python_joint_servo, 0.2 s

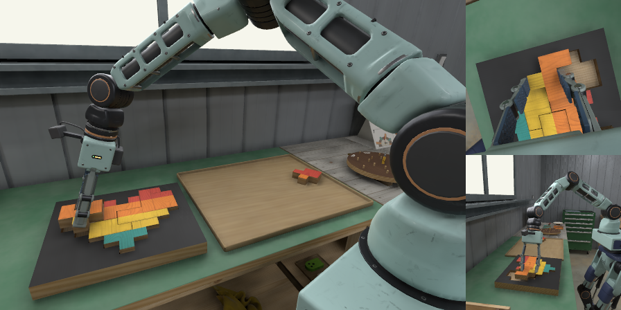R joints 4 55 38 84 -23 38 -40, 599 283 82, 10 32 -94, 96 -28 1, 58. Torso joints 414. Camera -15 362 438, 70 -60 -37, -64 -77 3
arm.servo_j([0.077, 0.952, 0.662, 1.466, -0.396, 0.663, -0.701])
arm.gripper.move(0.058)
torso.move(0.414)

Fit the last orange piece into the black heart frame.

arm.servo_j([0.074, 0.959, 0.657, 1.467, -0.399, 0.653, -0.700])
arm.gripper.move(0.048)
